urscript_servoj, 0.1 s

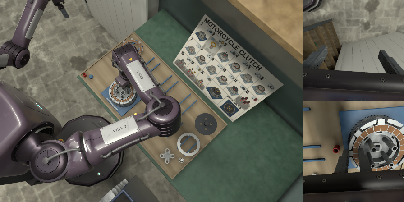R joints 90 33 -112 102 -68 -5 77, 444 -131 72, 0 0 -100, -99 16 0, 20. L joints 25 12 8 86 18 -114 -59, 545 370 127, 0 1 -100, 50 87 0, 110. Torso joints 831. Base. Camera 221 -412 1056, 21 15 -97, 60 -80 1
servoj([1.5716, 0.5816, -1.9595, 1.7734, -1.1819, -0.0825, 1.3396]) # right
rq_move(210) # right
servoj([0.4424, 0.2106, 0.1338, 1.5002, 0.3175, -1.9843, -1.0285]) # left
rq_move(0) # left
set_torso([0.831])
set_base([0.000, 0.000, 0.0000])

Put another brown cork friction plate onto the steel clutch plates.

servoj([1.5663, 0.5819, -1.9621, 1.7703, -1.1781, -0.0854, 1.3361]) # right
rq_move(175) # right
set_base([0.000, 0.000, 0.0001])
